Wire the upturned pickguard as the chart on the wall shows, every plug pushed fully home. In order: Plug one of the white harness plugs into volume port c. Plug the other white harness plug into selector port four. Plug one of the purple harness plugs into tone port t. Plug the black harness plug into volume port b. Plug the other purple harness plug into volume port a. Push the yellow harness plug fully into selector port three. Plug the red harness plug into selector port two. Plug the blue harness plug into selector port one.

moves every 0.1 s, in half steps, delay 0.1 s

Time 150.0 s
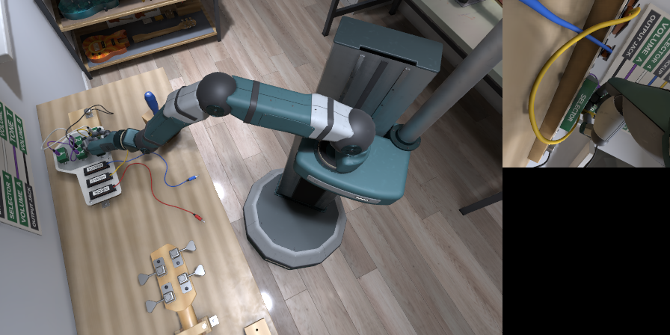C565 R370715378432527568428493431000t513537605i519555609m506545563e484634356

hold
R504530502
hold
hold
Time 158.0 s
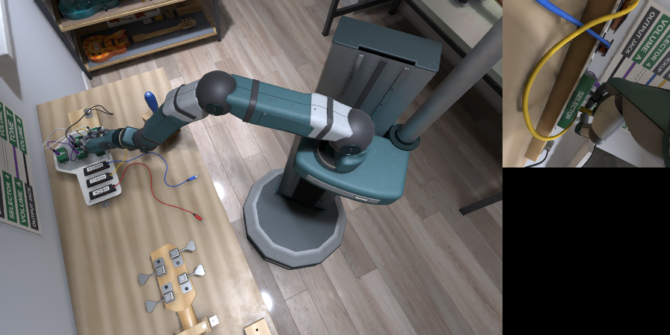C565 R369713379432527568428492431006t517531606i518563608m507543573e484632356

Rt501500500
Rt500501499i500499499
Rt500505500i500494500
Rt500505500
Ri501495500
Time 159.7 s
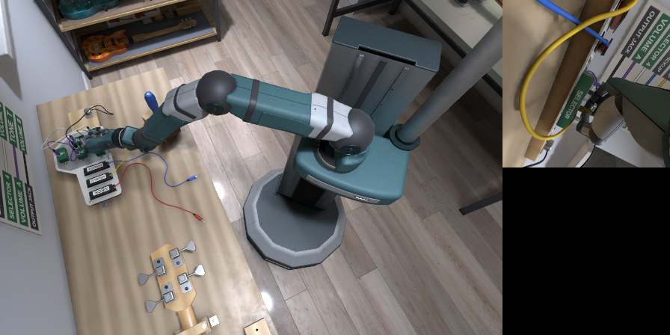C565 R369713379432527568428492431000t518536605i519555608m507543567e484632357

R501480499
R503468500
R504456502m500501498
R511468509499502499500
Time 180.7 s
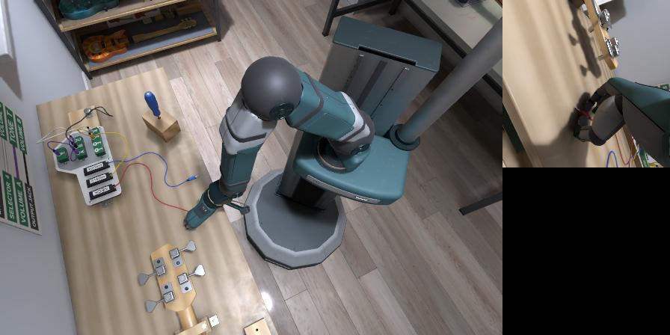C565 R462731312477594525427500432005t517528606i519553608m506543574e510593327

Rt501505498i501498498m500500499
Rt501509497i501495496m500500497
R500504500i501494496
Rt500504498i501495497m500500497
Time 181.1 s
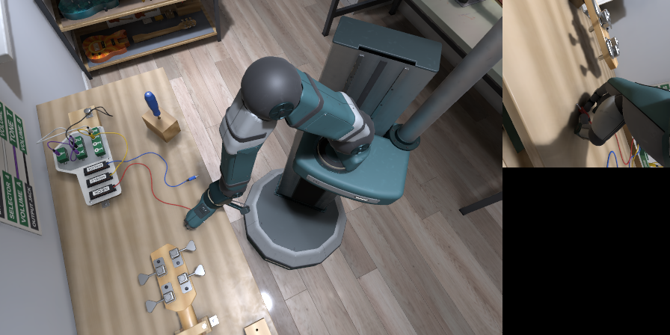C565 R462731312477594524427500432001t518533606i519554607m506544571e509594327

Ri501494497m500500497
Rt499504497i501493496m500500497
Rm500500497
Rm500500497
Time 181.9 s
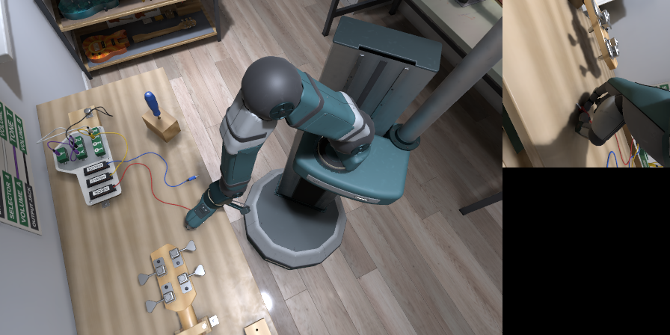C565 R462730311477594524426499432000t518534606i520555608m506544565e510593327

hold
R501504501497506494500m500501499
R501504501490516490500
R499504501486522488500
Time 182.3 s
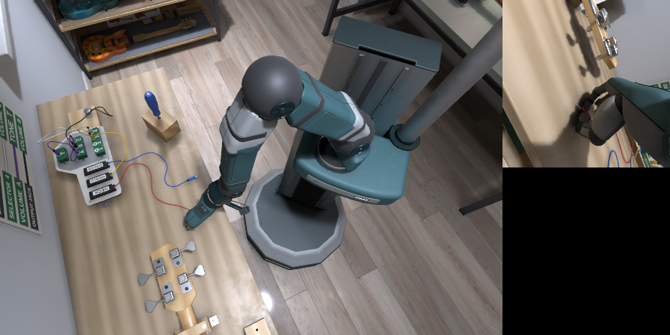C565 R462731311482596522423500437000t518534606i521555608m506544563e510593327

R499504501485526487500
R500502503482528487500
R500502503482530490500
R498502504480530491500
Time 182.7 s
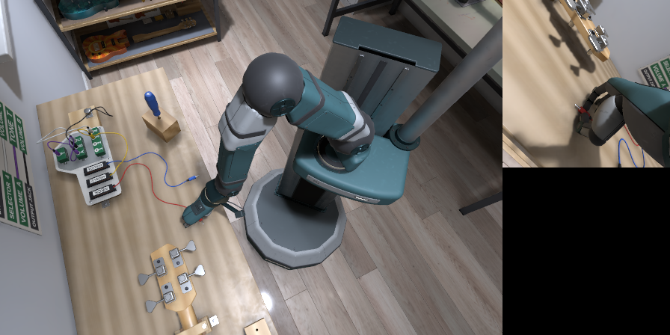C565 R463731311494599512411500454000t518535605i521554608m506545563e510593328

R500502503482528493500t501501499
R500502503482528493500t500499500i499494496
R500502503480530494500i499493496
R500502503480530494500t500501499i500493495
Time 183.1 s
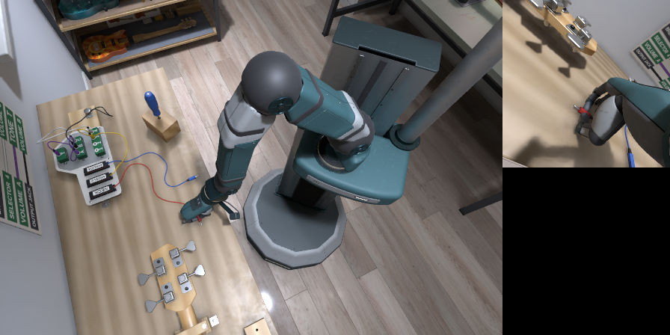C565 R463731311500600498403500474001t518533606i519554608m506545563e509593329

R501502501480528497500t500499499i501496497
R500502500479528498500t500499500
R500502500479528498500
R501500501480528500500i500497499m500500501
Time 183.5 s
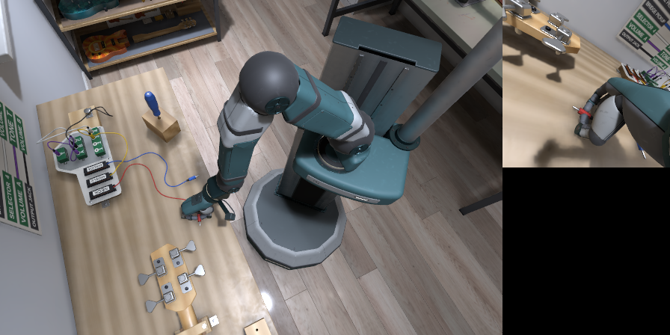C565 R463731310501598482400500496002t518532606i519553607m506545563e508594330

R501500501479526501500t500502500i500496499
R501502501477526502500i501496499
R501502501476526504500
R501502501476526504500t500502499i501495498
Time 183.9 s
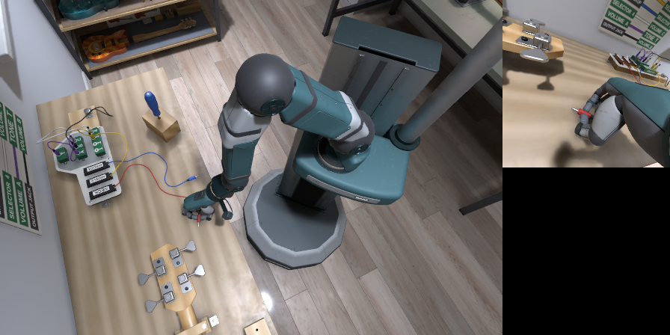C565 R463731310494594466401500516001t518532607i519553608m506545563e507596330

R501502501476524507500t500503498i501494497
R501502501474524508500t500504497i501493496
R500504500474522508500t500505497i501492495m500500499
R500504500474520511500
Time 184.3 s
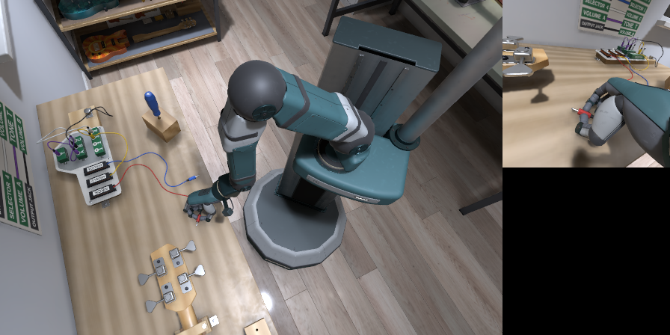C565 R463731310482585451406500534001t518533607i519553608m506545563e503600329

R501504501474518511500t501506497i502491495
R501504501479516509500
R501504499483512508500t500506496
R500504497489506505500
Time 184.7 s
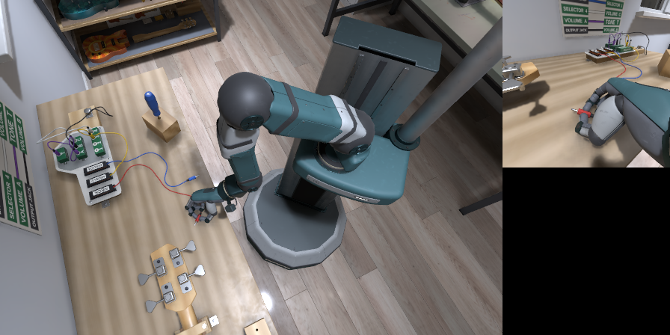C565 R463731309470575441411500545000t518534607i520554608m506545563e498605328

hold
R500502500
hold
hold
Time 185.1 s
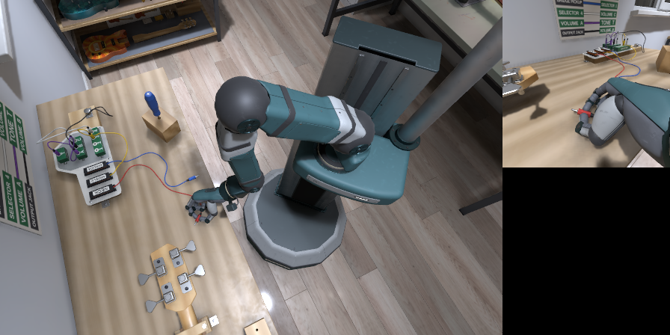C565 R463730309469573440411500546000t518534607i520554608m506545563e498606328

R496492501500500500500
R491478505501500501500t501511494i503486490m500500501
R483470511506500503500t501513492i503483488
R474468516510498504500t501509494i503487490m500501500
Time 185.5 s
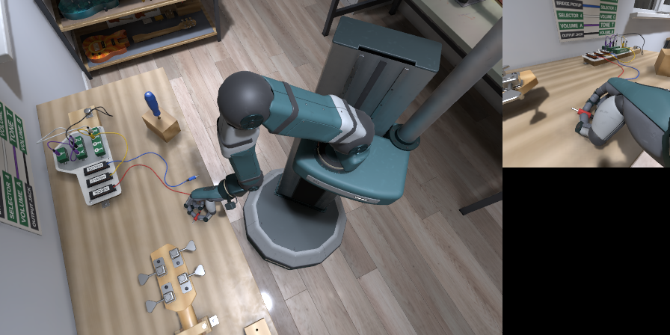C565 R461727311468574441411498546000t518534607i519553608m506545563e501602330

R464468523518494507500t500506496i502490493
R457470527525490509500
R453472531529488511500
R451474533531488512500
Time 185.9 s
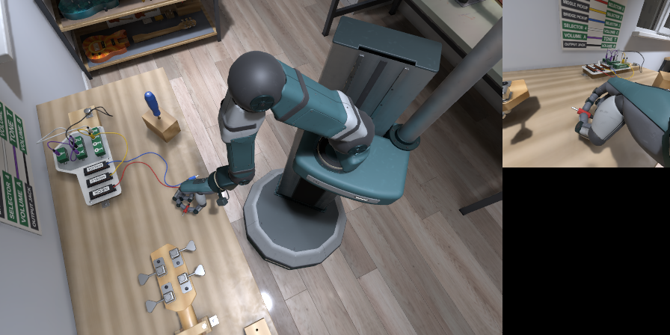C565 R452720317466581452409485539001t518534607i520554609m506546563e505596335

R448474536531488512500t500507496i501489492
R447476537532488511500t500509495i501487491
R447480537534488509500t500511493i502485489
R447482537534488509500t500513492i503484488
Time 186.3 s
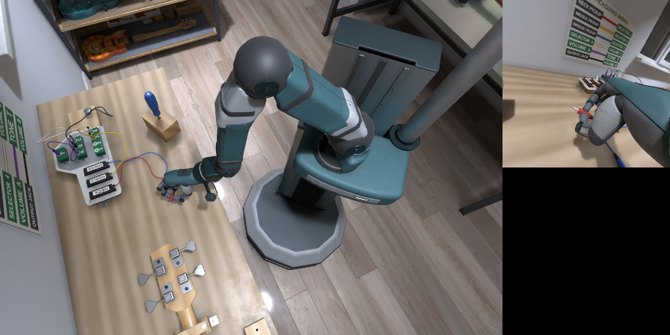C565 R440716325463588470408470525001t518534607i519553608m506546563e507594339

R447482537532488511500t501515491i504482486
R445482536534488509500t501516490i504481485
R447484537532488508500
R448486536532490508500
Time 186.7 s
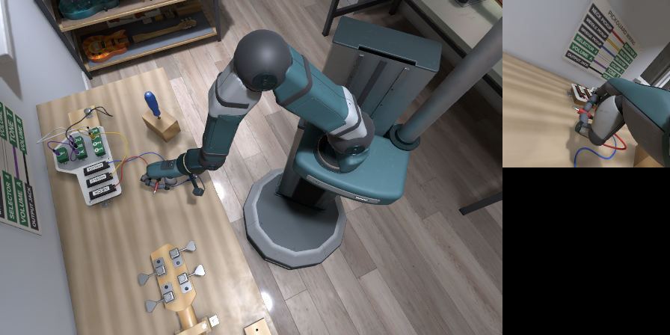C565 R428712333459590488409459507000t518534607i519553608m506546563e506594343

R448488536534488506500
R448488536534488506500
R448488536534490506500
R448488536534490506500
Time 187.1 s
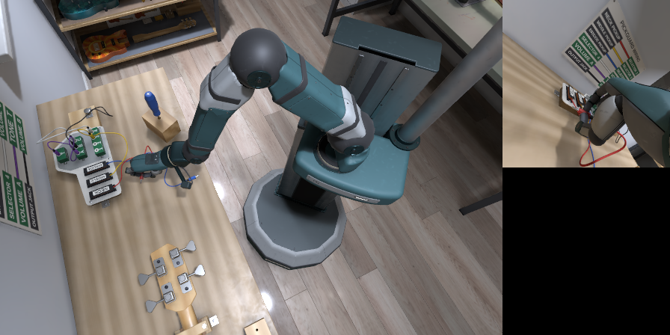C565 R416709341455589508411456488000t518534607i519553608m506546563e504596345

R448490536534490506500
R450492534534490506500
R451492533534490506500
R451494533535490505500
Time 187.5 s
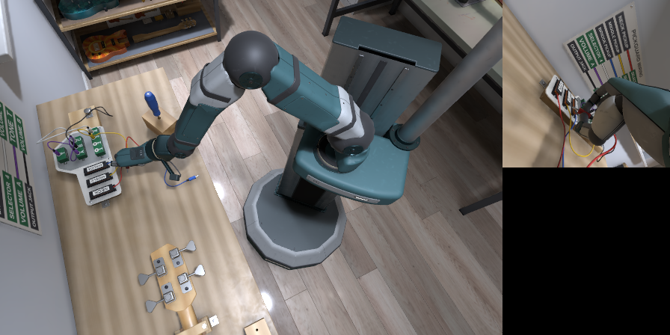C565 R405707349449582526415457469000t518534607i519553608m506546563e501600347

R451492533535490505500
R453494531534490504500
R453494531534490504500
R453496531535490505500
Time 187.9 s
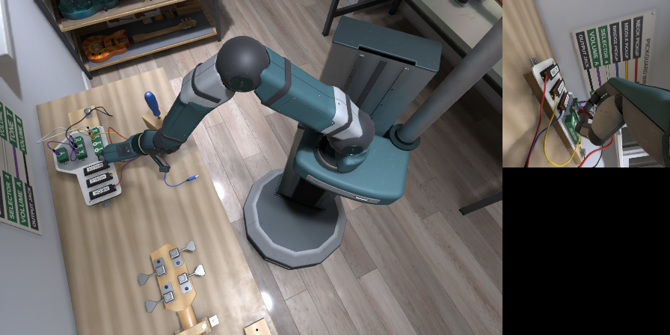C565 R394706357444572542419465452000t518534607i519553608m506546563e497604349

R455498532535490505500
R457498530534492504500
R458500529534492504500
R460502527534492504500
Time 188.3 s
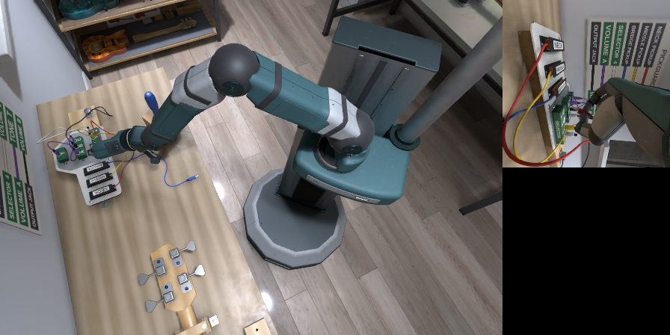C565 R384705364439557555424477439000t518534607i519553608m506546563e493611351

R463502525534492504500
R464504523535492502500
R470506521532492502500
R477508516528494503500
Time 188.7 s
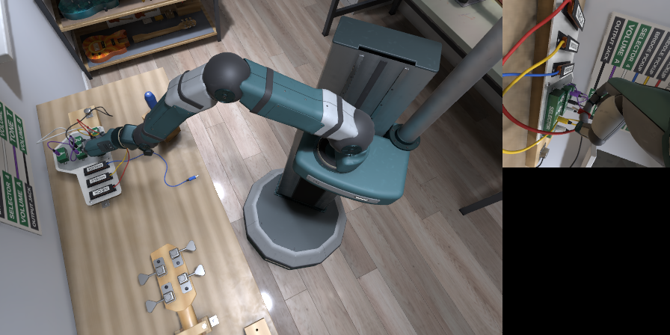C565 R375705370434541563429493430000t518534607i519553608m506546563e489618353

R483512511521496502500t500514491i504482485
R486514508514498500500t499510494i503485489m500500499
R493510504t498506496i502489492
Rt500509495i502489494
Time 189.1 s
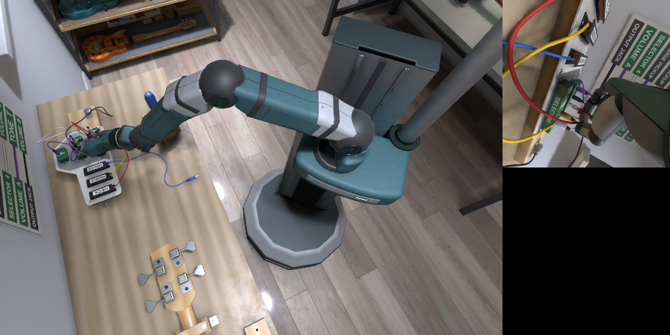C565 R372708372432533566430500428001t518534607i519553608m506546562e487622353

hold
R501498499500500500500m500500501
hold
R500502500500500503500
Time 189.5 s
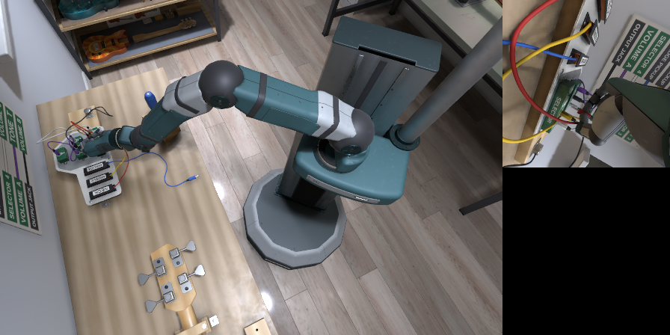C565 R372707372432533566431500428000t518534607i519553609m506545562e488622353

R499508499498500504500
R499512499498500504500
R499512499500500506500
R500510500
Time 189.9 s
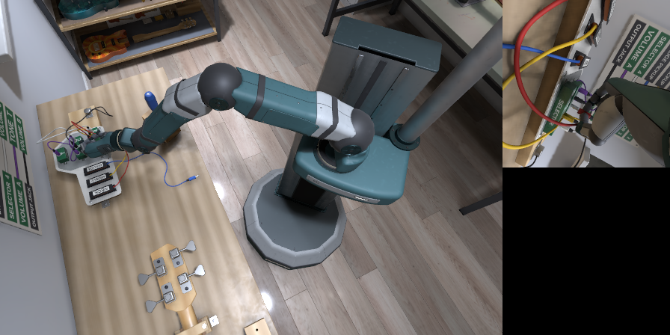C565 R372709372431531566430497428000t518534607i519553609m506545563e486625353

R500510500
R500508500
R500508500
R501506499
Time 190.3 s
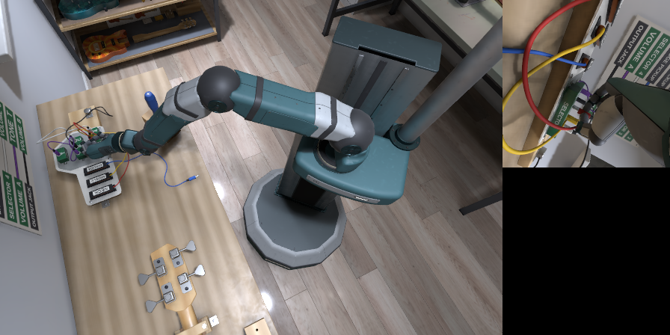C565 R372711372431531566430497428000t518534607i519553609m506545563e486626353

R501506499
R500506500
R500506500t501511494i503488492
R500506500t501513493i503486491
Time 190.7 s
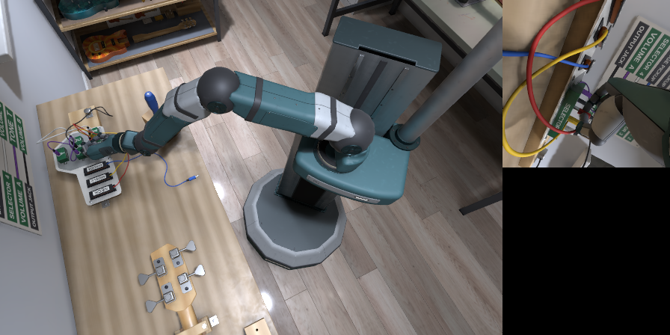C565 R372712372431530566430497428000t518534607i519553609m507545563e486627353

Rt502514492i504484490
Rt502516491i504483488
Rt502518489i504481486
Rt503520487i505480484
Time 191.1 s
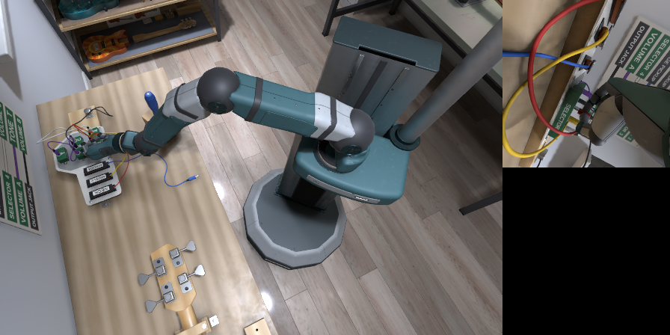C565 R372712372431530566430497428000t518534607i519553609m507545563e486627353

R501508499
R501512499
R501516499
R501514501
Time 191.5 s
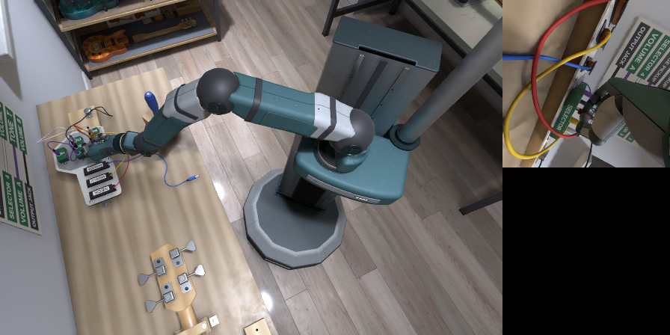C565 R372713371431530566431497428000t517534607i519553609m507546563e485628353

R503516500
R503520500
R503522500
R503522500
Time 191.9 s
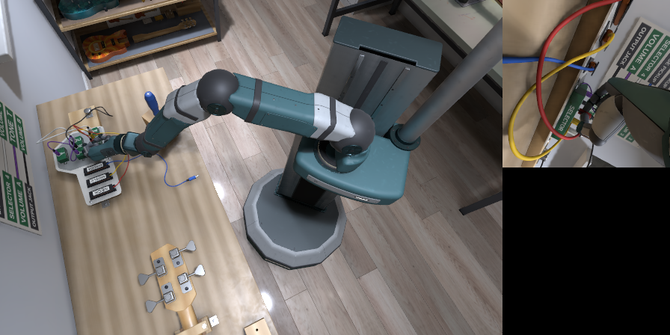C565 R372715371431530566430497428000t517535607i519553609m507546563e485629354

R501520501
R504520502
hold
R503522500
hold
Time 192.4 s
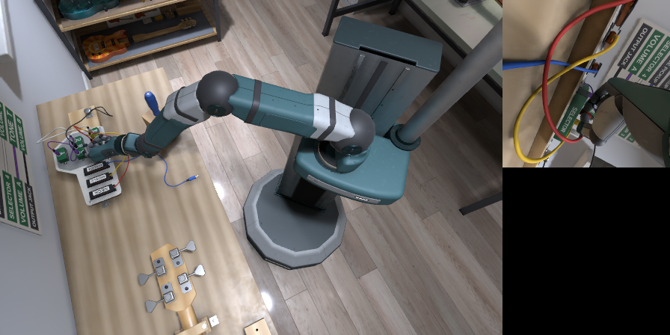C565 R372715372431530566430496428000t516535607i519553609m507546563e485630354

R503522500
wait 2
R503512500t504518490i505481486m500499501
R504506502t503509494i502492492m500499504
R504504502t502499500i500506497m500499508
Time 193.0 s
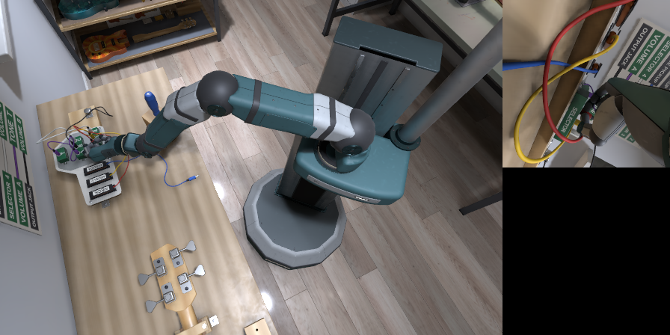C565 R372715372431530566430497428000t516535607i519553609m507545563e485629354

Rt501494500i499511498m500499509
Rt501493501i499511499
Rm500499504
Rt500499500i499502501m500500502
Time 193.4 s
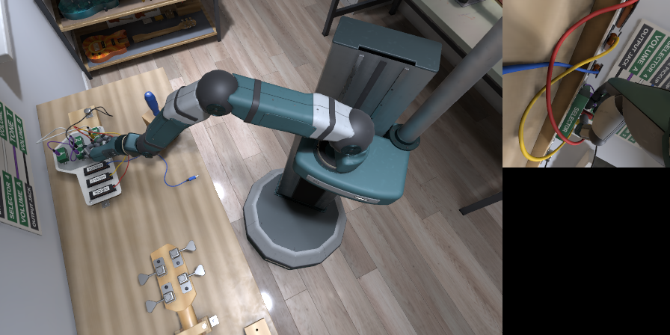C565 R373716372431531566430497428009t517529607i518565607m507543573e485629354

Ri500499501
R506496494
R516490485500498500500i500499500
R526484475500496500500
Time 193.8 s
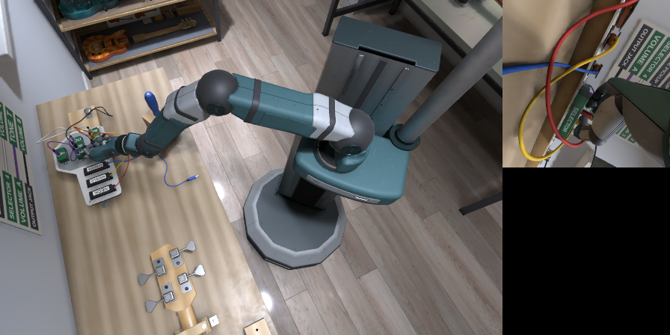C565 R374715371431531565431497428010t517529606i518565608m507543574e486627353

R535482467500496500500
R537478470500496494500
R539474474503496486500
R537478481508494476500
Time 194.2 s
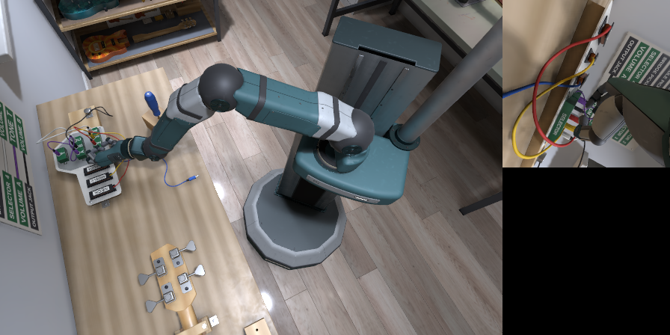C565 R381711364430532563433499426010t517529606i517565608m507543574e489617350

R534486487511494471500
R534492489511494468500
R536494491511492465500
R537496490511492465500
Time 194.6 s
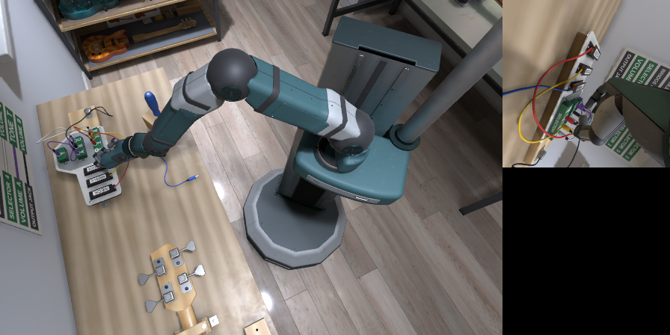C565 R389708361434542563439519423010t517529606i517565608m507543574e495607349

R537498490509492466500
R537500490508492465500
R538502491508490465500
R540502490509490466500
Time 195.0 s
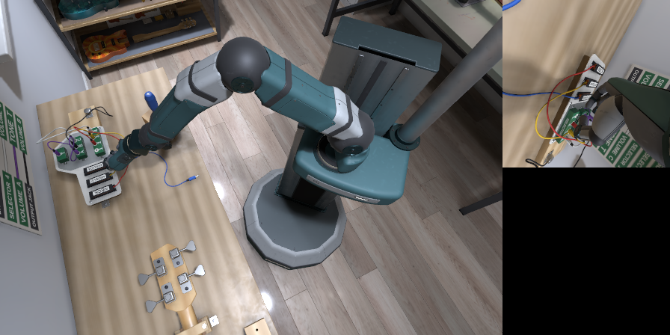C565 R398708359442554562452539421010t517529606i517565608m507543574e500601348

R538502488508488468500
R540504490506488466500
R538504491506488466500
R538506491506488466500
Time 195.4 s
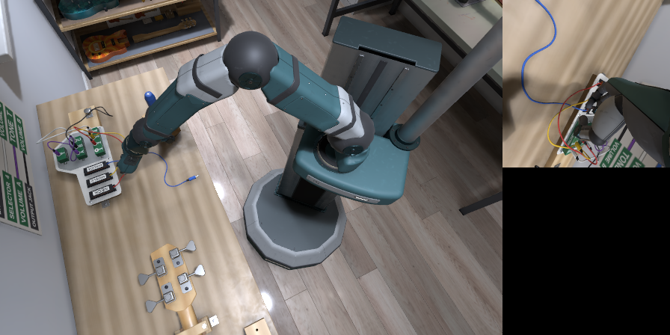C565 R407709356451563560471554421010t517529606i517565608m507543574e502598346

R538506491505488465500
R538506491505486465500
R540508490505486468500
R538510488504486469500
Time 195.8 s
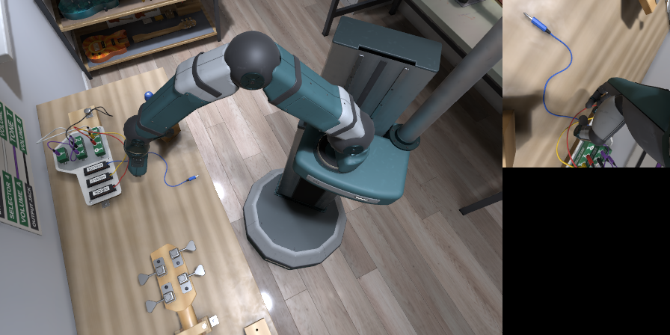C565 R416711354462571559495562422010t517529606i517565608m507543574e502598345

R538510491504486466500
R538508491502486465500
R538508491502486468500
R538510491502486468500
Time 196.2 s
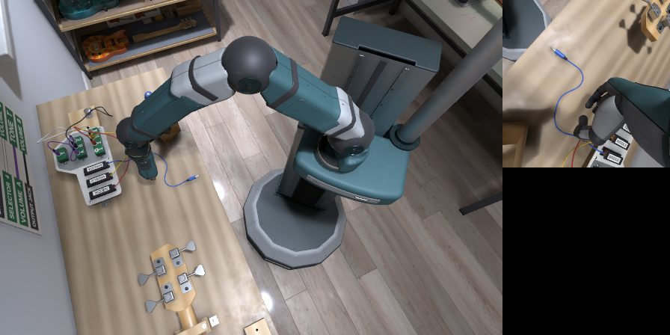C565 R425713352474578557519562424010t517529606i517565608m507543574e500600344

R537512492501486466500
R536512491499486467500
R537512490499484467500
R536510491499484467500
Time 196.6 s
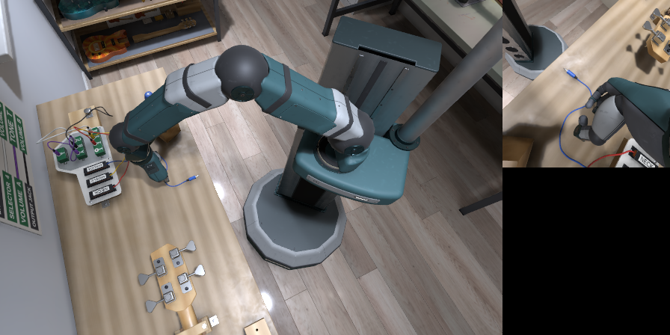C565 R434716350487582555542555428010t517529606i517565608m507543574e496605343

R536512491498486466500
R536514491498486466500
R534514492497486467500
R533514494497486467500
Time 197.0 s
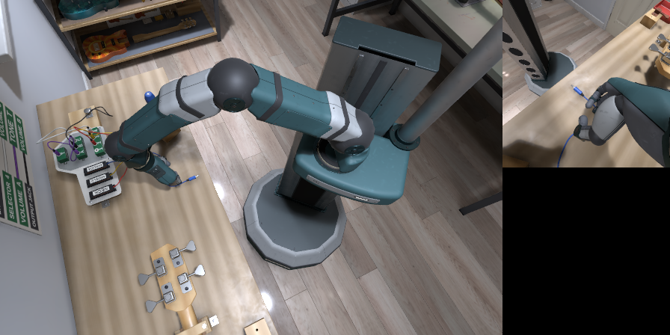C565 R443718348502585553562541433010t517529606i517565608m507543574e492612341

R531516492497488467500
R530516491497488467500
R530516491495488466500
R527518494494488467500
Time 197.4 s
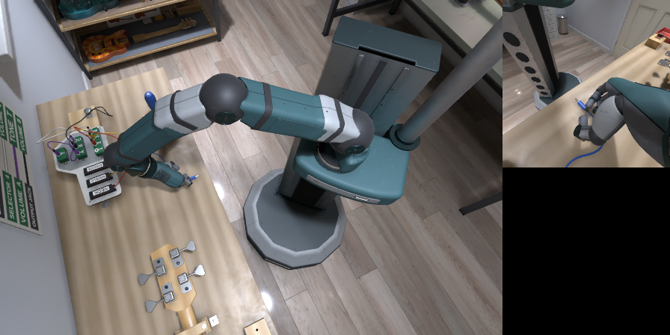C565 R450722346518584552577521439010t517529606i517565608m507543574e488622340

R523518495494490470500
R517520495496492476500
R513522496498494483500
R509516497499498490500
